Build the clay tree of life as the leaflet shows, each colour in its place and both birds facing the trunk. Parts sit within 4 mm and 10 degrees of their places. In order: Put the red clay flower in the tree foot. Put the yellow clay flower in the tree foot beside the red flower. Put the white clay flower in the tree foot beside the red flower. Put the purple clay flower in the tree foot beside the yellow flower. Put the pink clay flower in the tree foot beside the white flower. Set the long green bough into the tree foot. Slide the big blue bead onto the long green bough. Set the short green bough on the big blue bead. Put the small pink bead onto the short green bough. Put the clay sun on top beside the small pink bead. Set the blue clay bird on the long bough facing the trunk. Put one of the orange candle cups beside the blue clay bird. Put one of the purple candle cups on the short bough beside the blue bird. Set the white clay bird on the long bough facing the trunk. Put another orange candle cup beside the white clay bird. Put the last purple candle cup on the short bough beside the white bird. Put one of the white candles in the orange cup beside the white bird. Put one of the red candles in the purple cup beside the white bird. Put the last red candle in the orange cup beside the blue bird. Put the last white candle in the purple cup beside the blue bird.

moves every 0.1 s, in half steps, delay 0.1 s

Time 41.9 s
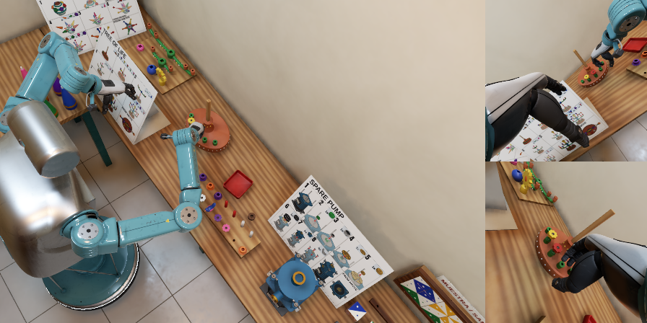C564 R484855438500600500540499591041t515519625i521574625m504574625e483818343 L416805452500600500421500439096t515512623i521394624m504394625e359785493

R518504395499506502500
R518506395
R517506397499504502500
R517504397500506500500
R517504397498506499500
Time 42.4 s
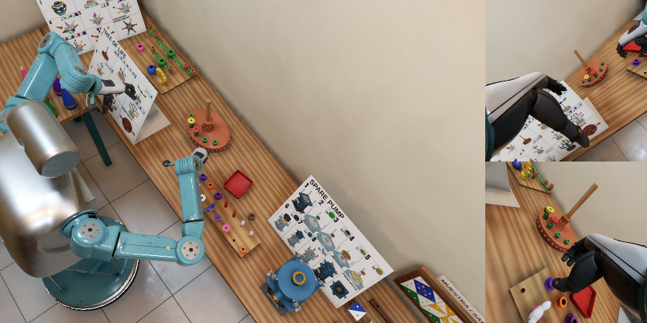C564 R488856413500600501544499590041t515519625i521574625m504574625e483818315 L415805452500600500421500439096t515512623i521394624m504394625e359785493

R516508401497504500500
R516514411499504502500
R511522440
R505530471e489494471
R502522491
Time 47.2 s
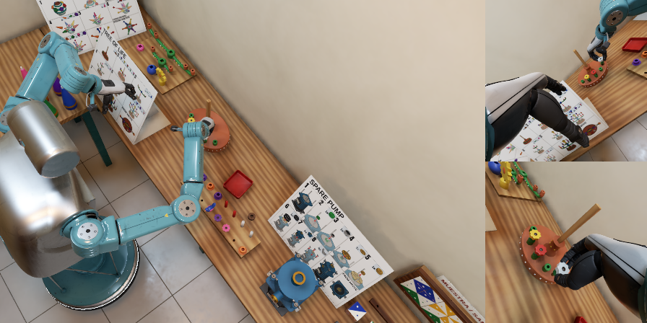C564 R492853456499600499546501589023t516528624i521567625m504566625e476815362 L415805452500600500421500439096t515512623i521394624m504394625e359785493

R501524511
hold
hold
hold
hold
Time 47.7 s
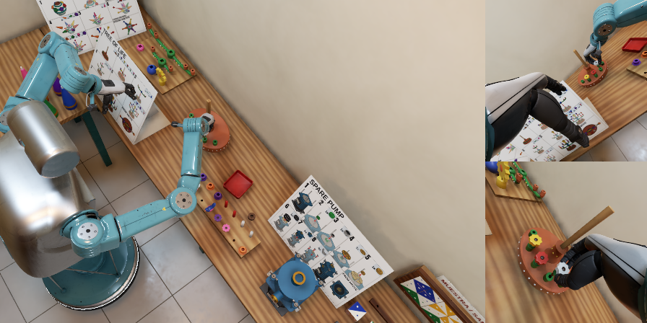C564 R492856457500600500546500589023t516528624i521567625m504566625e475816364 L415805452500600500421500439096t515512623i521394624m504394625e359785493

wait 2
R501506498502500497500e503498492
R500510497504500495500
R500512497505500496500
R498512499
R501508498
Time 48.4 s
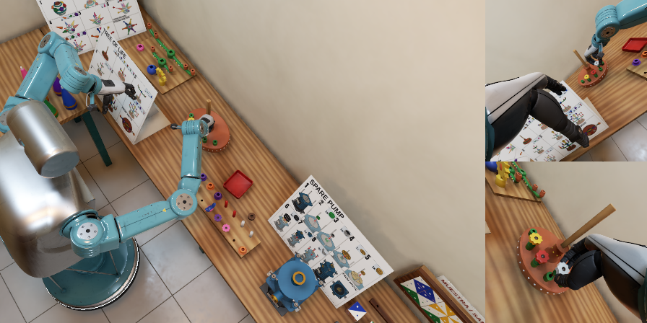C564 R492858457503600503546496589023t516528624i521567625m504566625e476817361 L415805452500600500421500439096t515512623i521394624m504394625e359785493

hold
hold
hold
R500504500
R500506500
R498508499
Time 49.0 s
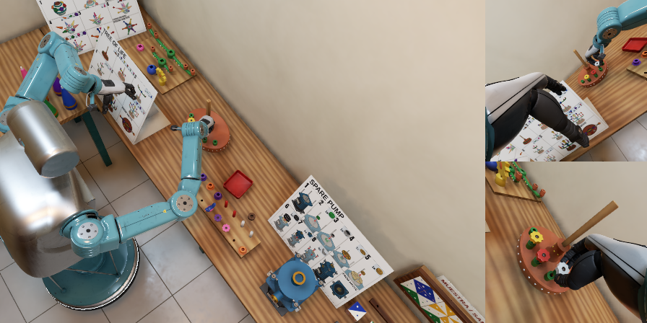C564 R493859457503600503546497589023t516528624i521567625m504566625e476818361 L415805452500600500421500439096t515512623i521394624m504394625e359785493

R500508500
R500506500
hold
hold
hold
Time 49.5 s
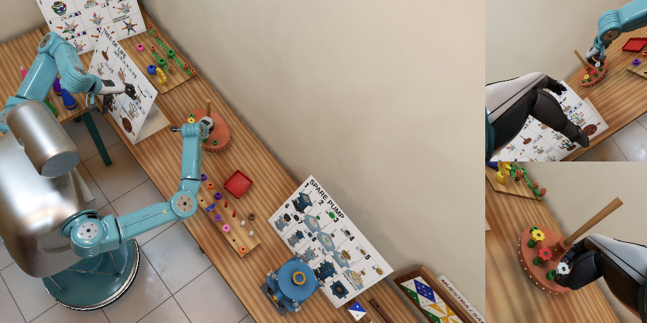C564 R492860457503600503546496589023t516528624i521567625m504566625e476818361 L415805452500600500421500439096t515512623i521394624m504394625e359785493

R500508500
R500514500
R500514500
R500510500t500504499i500498499
Rt500501500i500499500m500499500
Rt500499500i500501500m500501500
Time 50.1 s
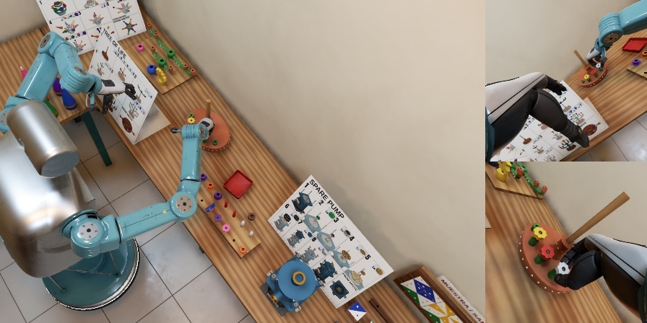C564 R492863457503600503546496589023t516528624i521567625m504566625e476820361 L415805452500600500421500439096t515512623i521394624m504394625e359785493

Rt500499500i500502500m500502500
Rt500498500i500502500m500502500
Rt500497500i500503500m500503500
Rt500497500m500503500
Rt500497500i500501500m500503500
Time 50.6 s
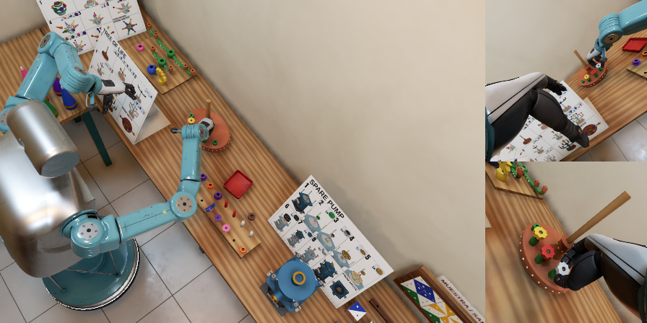C564 R492863457503600503546496589030t515525624i521570625m504569626e476820361 L415805452500600500421500439096t515512623i521394624m504394625e359785493

hold
hold
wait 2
R501482496t500496500i500503500m500503499
R503466487
R509472456t500497500m500503500
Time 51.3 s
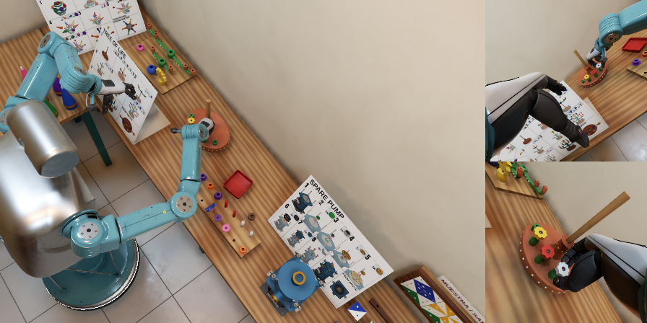C564 R493859455503600503546496589038t515520624i521573625m504573625e477818360 L415805452500600500421500439096t515512623i521394624m504394625e359785493

R513490424501500498500
R518498405e531504405
R517498399e526500401
R517498399e517498399
R517500399e510498399
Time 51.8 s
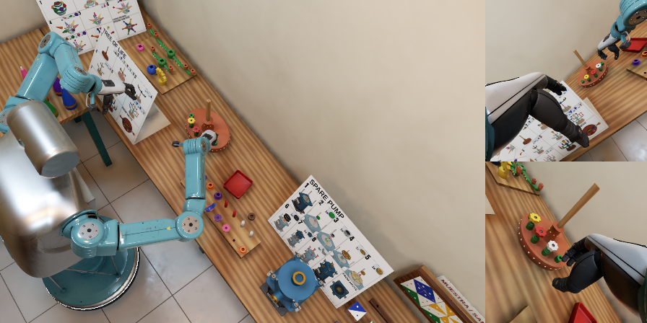C564 R497858434504600504547495588040t515519624i521574625m504574625e484819336 L415805452500600500421500439096t515512623i521394624m504394625e359785493

R517500399502500501500e503496398
R517500399
R519498401
R519498401
R517500399500502500500
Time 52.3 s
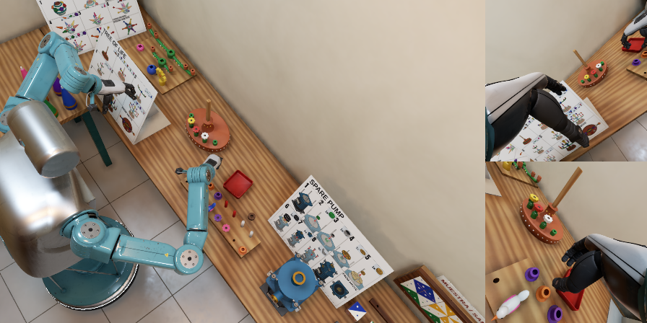C564 R502857405504600505547494588040t515519624i521574625m504574625e482817309 L415805452500600500421500439096t515512623i521394624m504394625e359785493

R517500399
R519500401
R519500401502500501500
R518504405
R516508414
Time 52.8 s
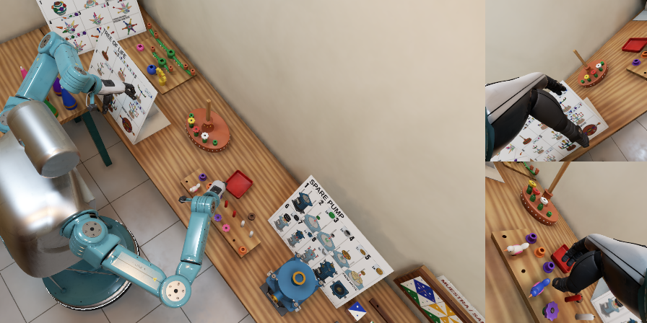C564 R507857378504600506547493588040t515519624i521574625m504574625e473810285 L415805452500600500421500439096t515512623i521394624m504394625e359785493

R511520443
R504528472
R502522491
hold
hold
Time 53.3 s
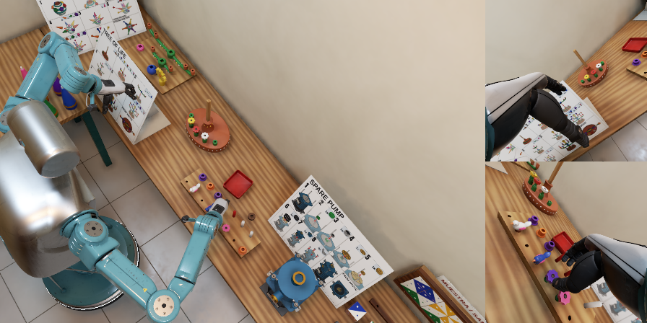C564 R509862370504600506547493588040t515519624i521574625m504574625e469808279 L415805452500600500421500439096t515512623i521394624m504394625e359785493

hold
hold
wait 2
R500518500
R500538500
R500546500502500501500
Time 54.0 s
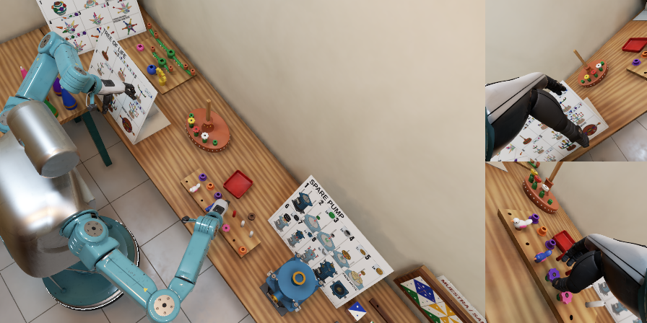C564 R509867370503600506547493588040t515519624i521574625m504574625e469809280 L415805452500600500421500439096t515512623i521394624m504394625e359785493

R500540500
R500524500
hold
hold
Rt500503500i500498500m500497500
Rt500506500i500496500m500495500
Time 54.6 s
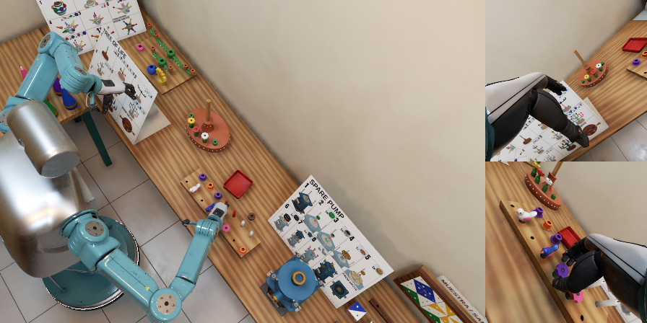C564 R509871370503600507547493588039t515520624i521574625m504574625e469810280 L415805452500600500421500439096t515512623i521394624m504394625e359785493

Rm500495500
Rt500505500i500496500m500495500
Rt500504500i500496500m500495500
Rt500504500m500495500
Rt500504500i500496500m500495500
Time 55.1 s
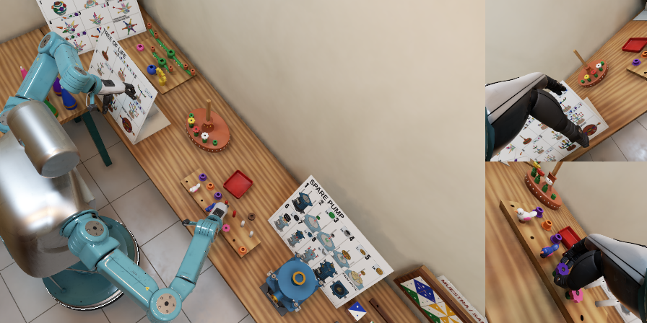C564 R509871370503600507547493588025t515527624i521568625m504566626e469810280 L415805452500600500421500439096t515512623i521394624m504394625e359785493

Rt500499500i500496500m500499500
Rt500503499i500499500m500499499
Rt500507498i500499499m500498499
Rt500507499i500500499m500499500
Rt500505499m500498499
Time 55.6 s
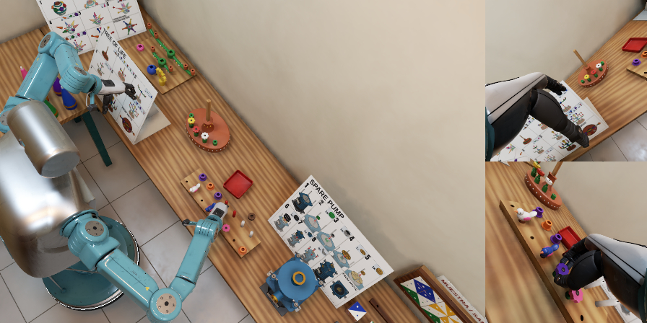C564 R509871370503600507547493588024t515528624i521567625m504566626e469810280 L415805452500600500421500439096t515512623i521394624m504394625e359785493

Ri500498500
hold
hold
R500480500
R499458502
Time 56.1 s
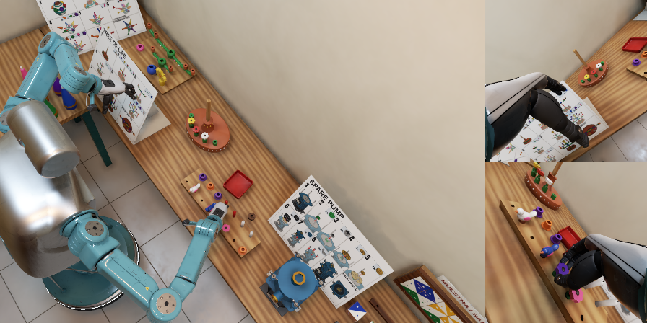C564 R509868370503600506547493588024t515527624i521567625m504565625e469810280 L416805452500600500421500439096t515512623i521394624m504394625e359785493

R496444512
R492440527
R484448556e527502536
R479456582
R478462594
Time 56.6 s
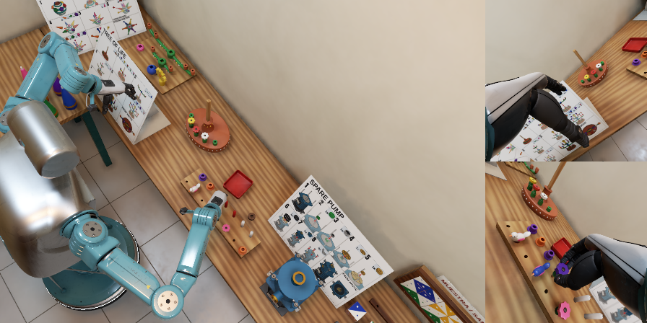C564 R506856381503600507547493588024t515528624i521567625m504565625e474810287 L415805452500600500421500439096t515512623i521394624m504394625e359785493

R475464594t500505499i500497499
R475462594
R474462596
R475464597
R475464597
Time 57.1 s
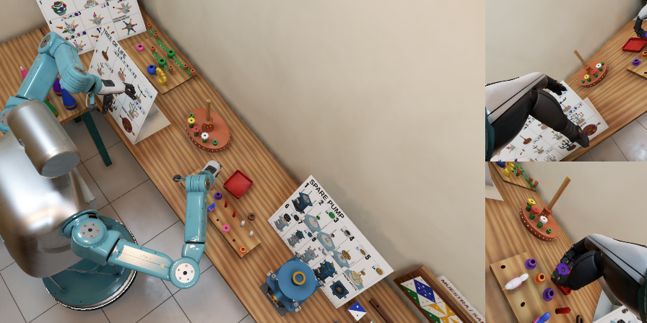C564 R498845410503600506548493588023t515528624i521566625m504565625e484813311 L415805452500600500421500439096t515512623i521394624m504394625e359785493

R474464596t500504499i500499500
R474464596e510482599
R474464596500498500500
R475462594
R475464594
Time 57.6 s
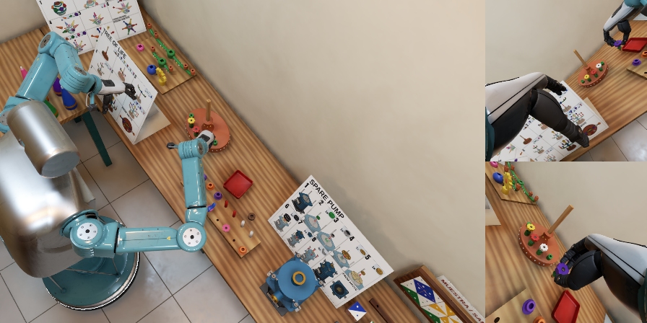C564 R491835435502600506547494588024t515527624i521567625m504565625e485809338 L415805452500600500421500439096t515512623i521394624m504394625e359785493

R474462596
R474462596t501505499i499497499
R474462596
R475464594
R476464596
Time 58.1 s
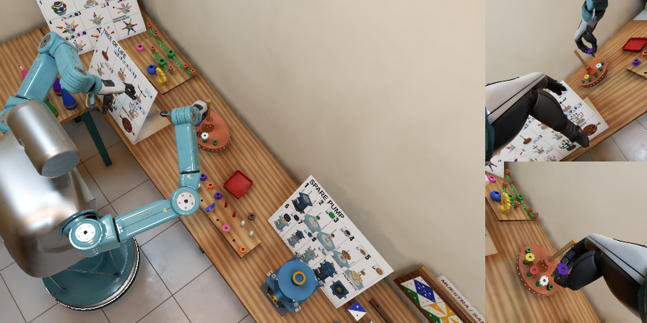C564 R484826459502600506547494588024t516527624i521567625m504565625e477802365 L415805452500600500421500439096t515512623i521394624m504394625e359785493

R475464597e437454591
R474468596e425446586
R477490586e421454578
R481512576501498498500e412468574
R489538557e428492553
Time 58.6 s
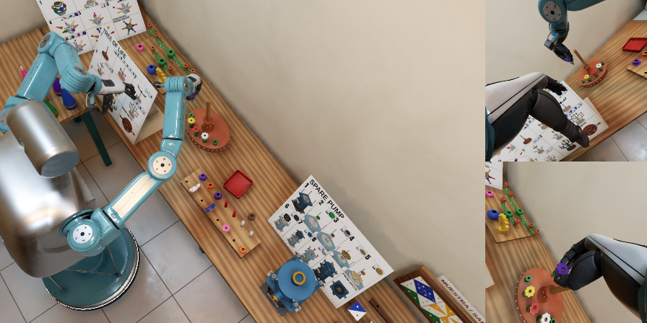C564 R477822482502600505546495589024t516527624i521567625m504565625e455790388 L415805452500600500421500439096t515512623i521394624m504394625e359785493

R494562534504500498500
R502582514
R504588505
R502588501t499504499i500498500m501498500
R500588500
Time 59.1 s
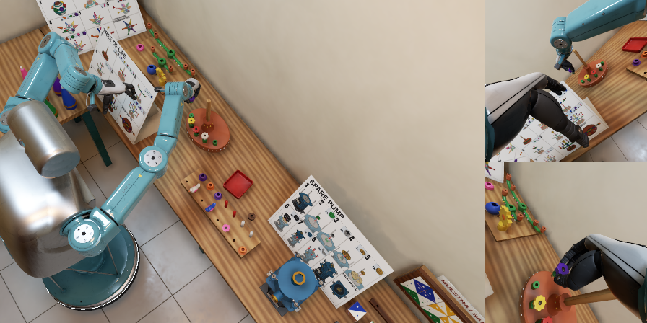C564 R477842487503600506546493588024t516527624i521567625m504565625e453800390 L415805452500600500421500439096t515512623i521394624m504394625e359785493

R500576500
R500558500
R500534500
hold
R500502500
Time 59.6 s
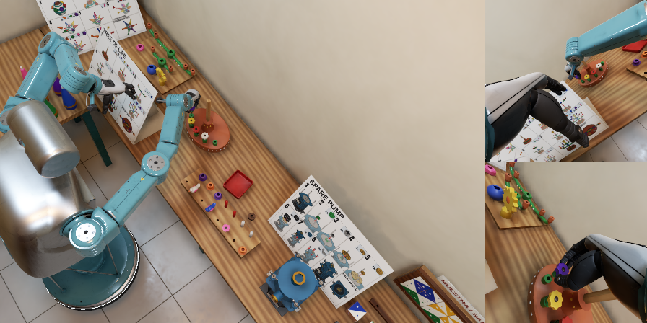C564 R477855487503600507546493588024t515527624i521567625m504566626e453807390 L415805452500600500421500439096t515512623i521394624m504394625e359785493

hold
hold
Rt501505499
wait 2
R498504499501500498500
R498510496502500497500
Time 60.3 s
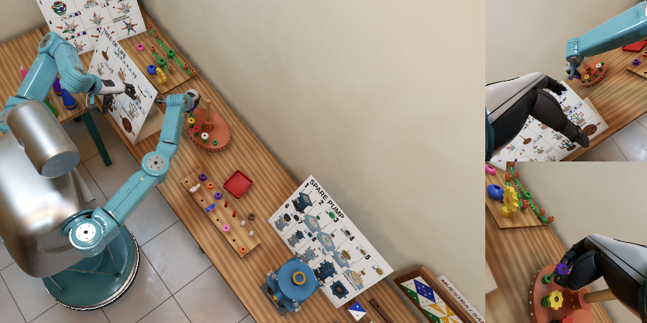C564 R477856487503600507546492588024t515527624i521567625m504565626e453807390 L415805452500600500421500439096t515512623i521394624m504394625e359785493

R498512496502500497500e516502489
R500510497
R500508500i500497499
R500510500
R500510500
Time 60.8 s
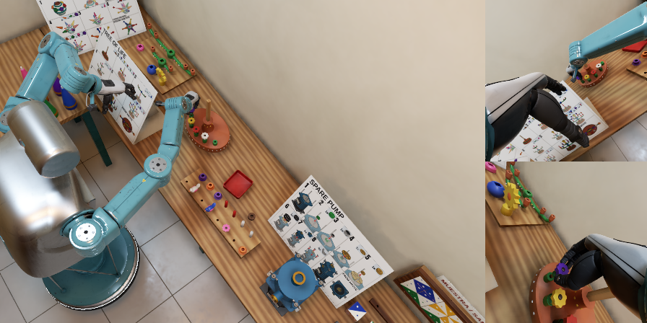C564 R477859486505600508546491588024t515527624i521566625m505565626e455808388 L415805452500600500421500439096t515512623i521394624m504394625e359785493

R500508500
R500506500
hold
hold
hold
R500506500
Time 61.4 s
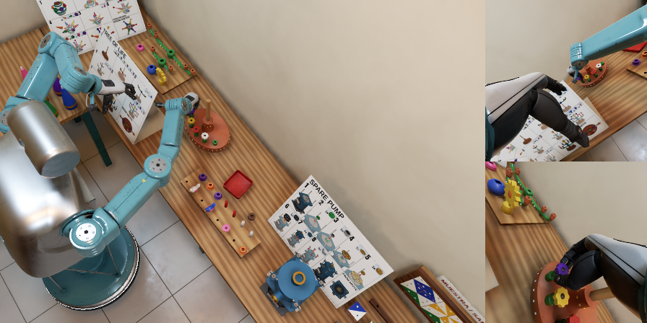C564 R477860486505600508546491588024t515527624i521566625m505565626e455809388 L415805452500600500421500439096t515512623i521394624m504394625e359785493

R500514500
R500514500
R499510502t500504499i500498499
R500506500t500501500i500499500m500499500
Rt500499500i500501500m500501500
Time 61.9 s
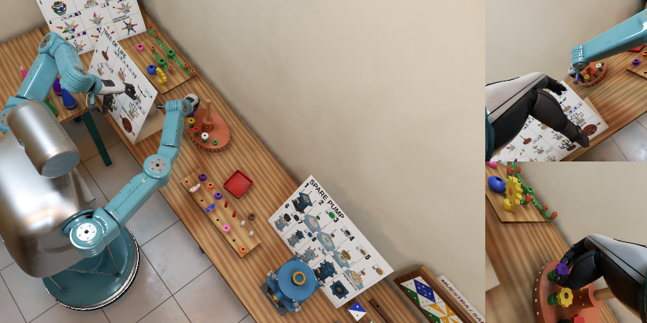C564 R476863486505600508546491588024t515527624i521567625m504565626e454810389 L415805452500600500421500439096t515512623i521394624m504394625e359785493

Rt500499500i500501500m500502500
Rt500498500i500502500m500502500
Rt500497500i500503500m500503500
R500500500t500497500i500503500m500503500
Rm500504500
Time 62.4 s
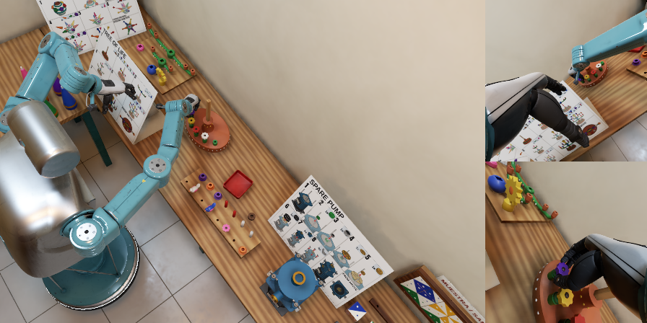C564 R477863486505600508546491588031t515524624i521570625m504569626e454811389 L415805452500600500421500439096t515512623i521394624m504394625e359785493

hold
Rt500499500
hold
hold
R500478500
R500452500
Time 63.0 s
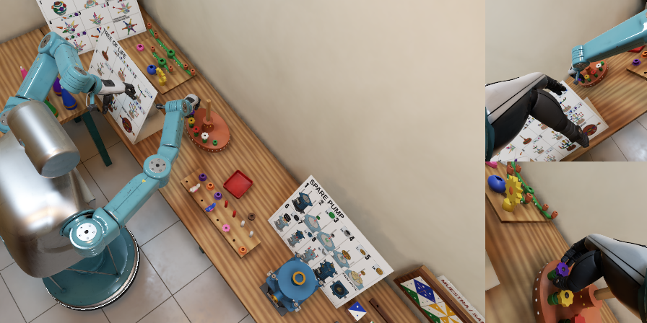C564 R477861486505600508546491588034t515523624i521571625m504572626e455810389 L415805452500600500421500439096t515512623i521394624m504394625e359785493

R500424500
R500406500
R500396500
R500394500e494440501
R501394496e493438499
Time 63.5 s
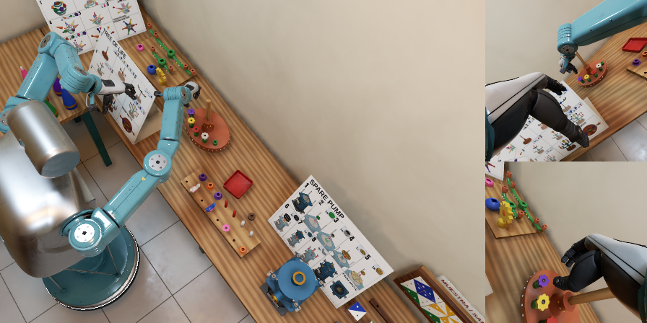C564 R477837486505600508546490588034t515522624i521571625m504572626e456797389 L415805452500600500421500439096t515512623i521394624m504394625e359785493

R504398485t500497500i500503500m500502499e500442490
R513422457500502500500e539454459
R524454427m500502500e574470431
R531492408499504502500
R530518402498504503500
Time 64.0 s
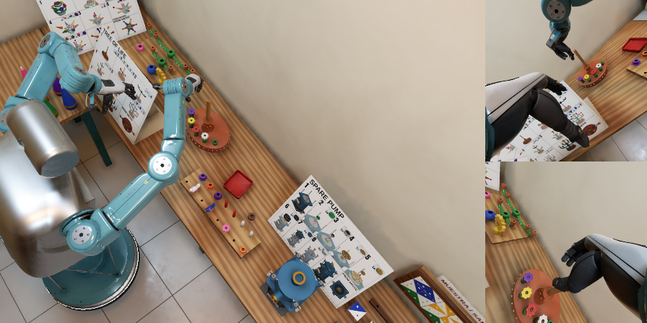C564 R482820470505600508548490587039t515520624i521574625m504574625e468787375 L416805452500600500421500439096t515512623i521394624m504394625e359785493

R530532402
R532536401496502502500
R532536401496504502500e545516406
R530536402498504503500e537514407
R530536402498504503500
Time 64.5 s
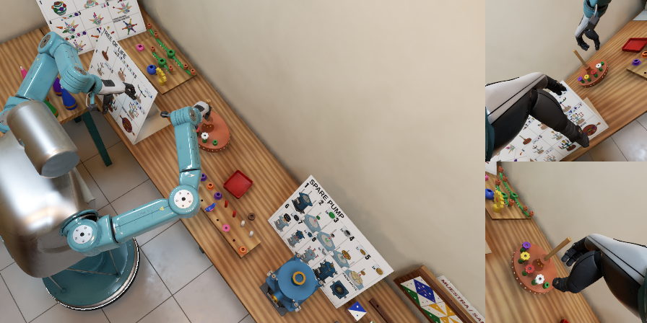C564 R489828446504600507550492586039t515520624i521574625m504574625e483792350 L415805452500600500421500439096t515512623i521394624m504394625e359785493

R532536401495504504500
R530534402
R530534402498502503500
R530534402498504503500e502514403
R530532402
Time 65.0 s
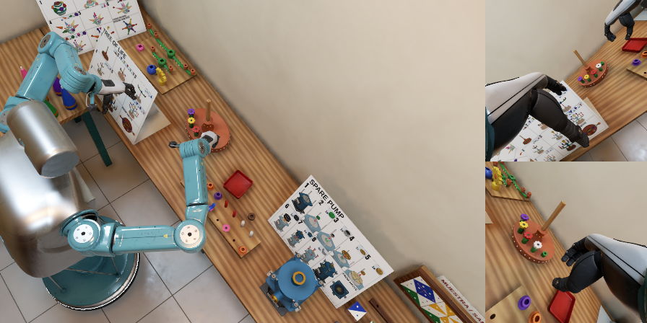C564 R498837420503600505553495585039t515520624i521574625m504574625e486797324 L415805452500600500421500439096t515512623i521394624m504394625e359785493

R531532405497502500500
R532532403496504502500
R530532402
R529532404498504503500
R529532404
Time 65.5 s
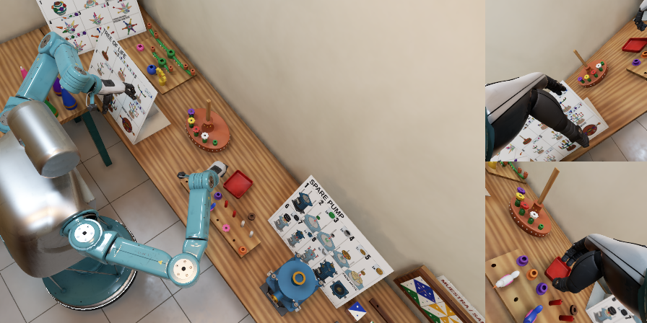C564 R506846394501600503556497583039t515520624i521574625m504574625e481801300 L415805452500600500421500439096t515512623i521394624m504394625e359785493

R530532402497504500500
R530532402497504500500
R531534405496502502500
R531536408498502503500
R528538415499504502500
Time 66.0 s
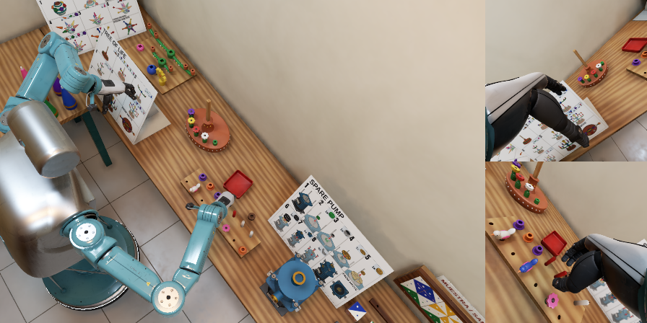C564 R515856366500600501558499581039t515520624i521574625m504574625e471803282 L415805452500600500421500439096t515512623i521394624m504394625e359785493

R516540444
R508536473
R503522492
hold
R500502500
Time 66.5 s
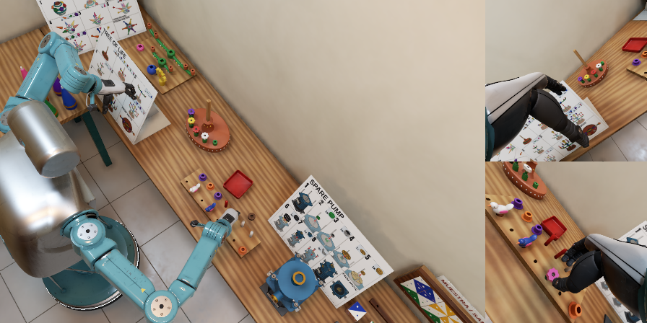C564 R517862360500600500559500581039t515520624i521574625m504574625e468803278 L415805452500600500421500439096t515512623i521394624m504394625e359785493

hold
hold
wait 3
R499518502
R499536502499500502500
R500544500
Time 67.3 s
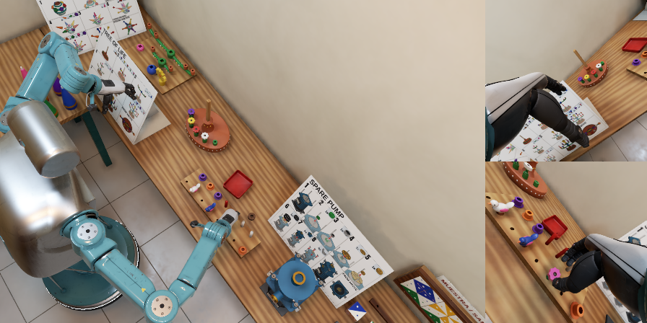C564 R517866360500600500559500581039t515520624i521574625m504574625e468804279 L415805452500600500421500439096t515512623i521394624m504394625e359785493

R501540498
R498526499
hold
hold
Rt500503500i500499501m500497500
Rt500506500i500496501m500495500
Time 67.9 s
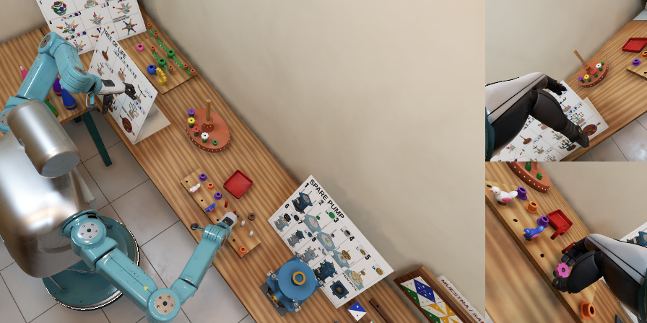C564 R517871360500600500559501581039t515520624i521574625m504574625e469805279 L415805452500600500421500439096t515512623i521394624m504394625e359785493

Ri500496500m500495500
Rt500505500i500494500m500495500
Rt500504500i500494500m500495500
Rt500504500i500495500m500495500
Rt500501500i500494500m500494500
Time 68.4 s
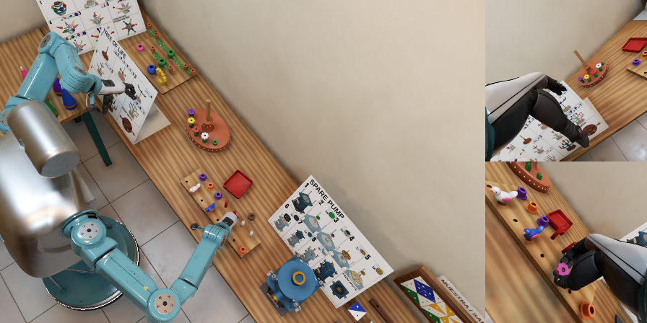C564 R517871360499600500559501581025t515527624i521567626m504566626e469805279 L415805452500600500421500439096t515512623i521394624m504394625e359785493

Rt500502499i500497499m500499499
Rt500506499i500496499
Ri500498499
Rt501508499i500497499m500498500
Rt501506499
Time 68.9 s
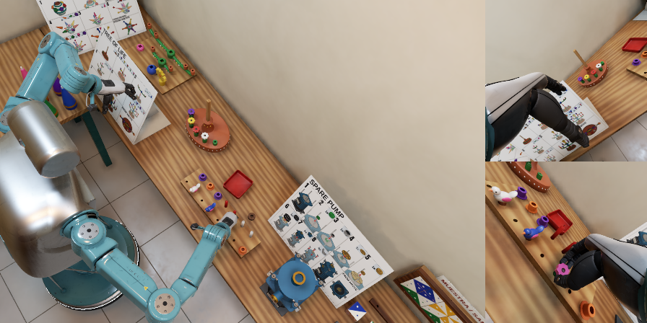C564 R517871360499600500559501581024t515527625i521566626m504566625e469805279 L415805452500600500421500439096t515512623i521394624m504394625e359785493

Rt501504499
R500496500
R500478500
R500454503t500505499
R500430513
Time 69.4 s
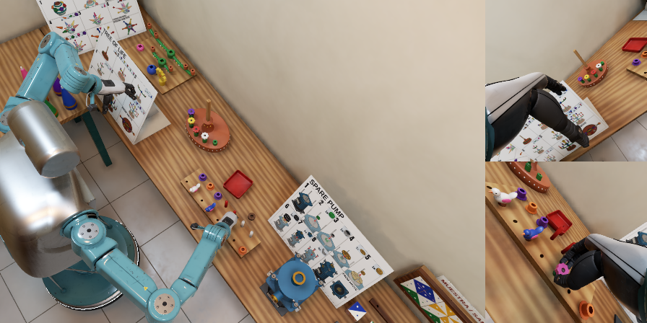C564 R517868360499600500559501581024t515527625i522565625m504565626e469804279 L415805452500600500421500439096t515512623i521394624m504394625e359785493

R498416529e511480511
R493428558
R489450583
R487478599
R486492606t500506499
